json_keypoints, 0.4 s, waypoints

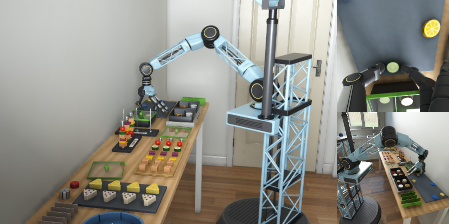R 758 255 914, -3 -1 -100, -94 -34 3, 42, tips 0 -34 175, 30 125 157, 0 32 178, -30 125 157. Base. Camera -1099 2315 1688, 61 -75 -27, -77 -63 0
{"arm": {"points": [761.3, 256.6, 1034.0, 787.0, 265.7, 913.1, 728.6, 244.8, 915.1], "thumb": [0.0, -33.6, 175.4], "index": [30.3, 124.6, 157.1], "middle": [0.0, 31.8, 178.1], "ring": [-30.3, 124.9, 156.9]}, "base": [0.0, 0.0, 0.000]}

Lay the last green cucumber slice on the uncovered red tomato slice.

{"arm": {"points": [762.3, 257.1, 1032.5, 782.1, 263.3, 911.5, 733.5, 246.1, 913.7], "thumb": [0.0, -28.6, 176.1], "index": [30.3, 124.1, 157.4], "middle": [0.0, 25.4, 178.0], "ring": [-30.3, 124.3, 157.3]}, "base": [0.4, 0.0, 0.000]}
